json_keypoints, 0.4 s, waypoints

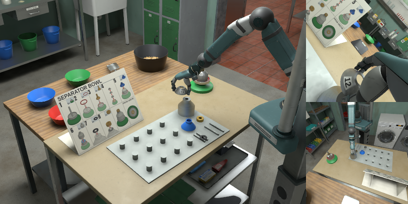R 537 321 152, 1 -1 -100, 84 55 1, 69, tips 15 5 124, 24 89 125, 6 89 125. Base. Camera -883 1121 1158, 76 -34 -55, -41 -91 0
{"arm": {"points": [536.2, 321.5, 271.7, 500.3, 296.3, 151.5, 574.6, 345.1, 152.0], "thumb": [15.3, 5.1, 124.3], "index": [23.5, 88.9, 125.4], "middle": [6.4, 89.2, 125.3]}, "base": [0.0, 0.0, 0.000]}

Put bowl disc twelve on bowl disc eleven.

{"arm": {"points": [624.7, 209.4, 302.3, 591.6, 194.4, 182.0, 661.4, 220.3, 182.6], "thumb": [15.3, 10.8, 124.4], "index": [23.3, 87.1, 125.6], "middle": [6.4, 85.4, 125.2]}}
